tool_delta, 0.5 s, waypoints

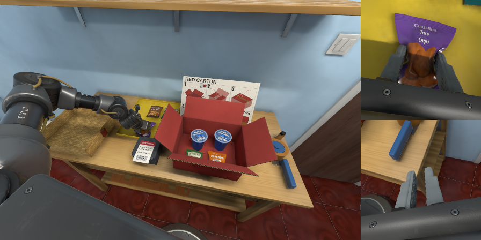R 603 509 100, -22 62 75, 96 0 28, 14. L -209 624 543, 11 85 51, 97 0 -22, 45. Base. Head 20 46. Camera 653, 0 72 70, 100 0 0

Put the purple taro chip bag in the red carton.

R500500500 L534500444500500500499 B500500500 E499499
